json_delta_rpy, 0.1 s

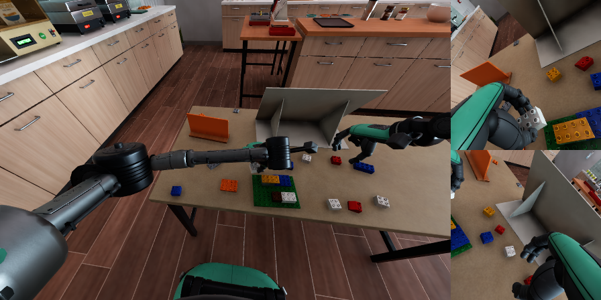R 510 -326 878, 0 1 -100, 89 45 1, 42, tips 15 18 124, 24 75 125, 6 75 125, -10 40 66, -22 39 60. L 485 -56 808, 1 0 -100, -95 -31 -1, 25, tips 15 -26 124, 24 -66 125, 7 -66 126, -10 -41 58, -22 -41 52. Base. Head 7 40. Camera 151 10 1264, 65 9 -75, 12 -99 -2

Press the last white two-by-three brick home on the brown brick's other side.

{"left": {"position": {"x": -20.4, "y": -7.6, "z": -3.9}, "rotation": {"roll": -0.2, "pitch": 0.1, "yaw": -3.4}, "grip": 0.11}}
